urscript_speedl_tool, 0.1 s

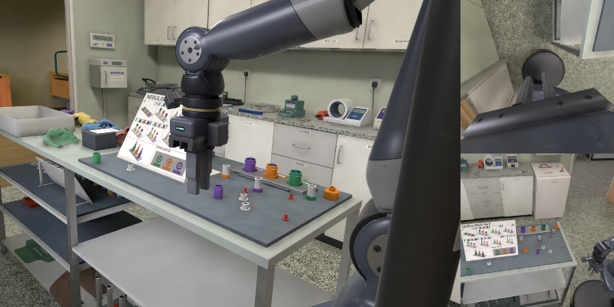R -43 207 584, 0 100 0, 49 0 87, 21. Base. Camera 421, 1 25 97, 100 -6 0

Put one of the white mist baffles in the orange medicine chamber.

speedl(in_tool([0.000, 0.000, 0.000, 0.00, 0.00, 0.00]), a=5)
rq_move(206)
set_base([0.031, 0.205, -0.60])
